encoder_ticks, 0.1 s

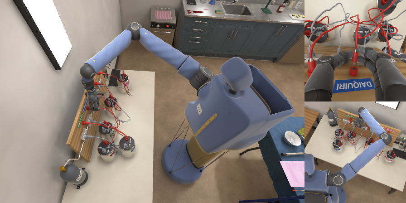R joints 115 49 -122 93 -70 21 60, 819 -393 402, 1 15 -99, 29 95 14, 9, tips 0 -17 176, 15 13 177, -15 17 178. Torso joints 814. Base. Camera 657 349 1460, -21 -53 -82, -95 29 6
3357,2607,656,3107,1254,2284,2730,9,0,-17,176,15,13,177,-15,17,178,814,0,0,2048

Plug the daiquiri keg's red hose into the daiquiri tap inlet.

3355,2602,656,3096,1254,2288,2721,0,0,6,164,15,-5,169,-15,-3,170,814,0,0,2048
